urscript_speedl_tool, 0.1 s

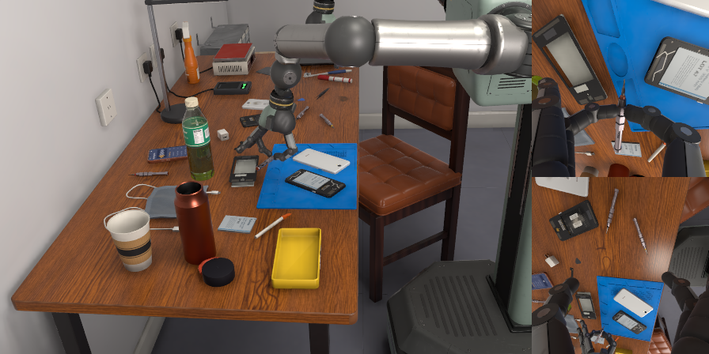R 106 555 1650, -17 99 1, 98 17 -5, 108, tips 0 -64 146, 23 102 129, 0 61 147, -23 102 129. L -40 696 1322, -22 98 0, 84 19 -50, 5, tips 0 13 129, 23 -85 143, 0 -10 131, -23 -86 142. Base. Camera 770, -4 49 87, 100 8 0

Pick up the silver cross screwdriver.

speedl(in_tool([0.000, 0.000, 0.000, 0.00, 0.00, 0.00]), a=5) # right
rq_move(68) # right
set_thumb([0.000, 0.014, 0.005]) # right
set_index([0.000, 0.000, 0.000]) # right
set_middle([0.000, -0.033, 0.004]) # right
set_ring([0.000, 0.000, 0.000]) # right
speedl(in_tool([0.020, 0.010, -0.097, 0.06, -0.09, 0.91]), a=5) # left
rq_move(255) # left
set_thumb([0.000, 0.000, 0.000]) # left
set_index([0.000, 0.000, 0.000]) # left
set_middle([0.000, 0.000, 0.000]) # left
set_ring([0.000, 0.000, 0.000]) # left
set_base([0.000, 0.000, 0.00])
